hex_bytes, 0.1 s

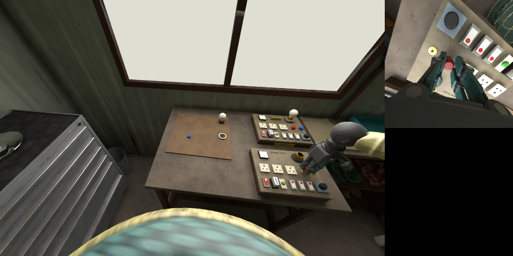R 537 598 338, -1 100 0, -98 -1 -19, 21. Base. Camera 692, 0 71 71, 100 0 0

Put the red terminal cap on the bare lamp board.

7FC7FC8127FE8017CBDE0800800800
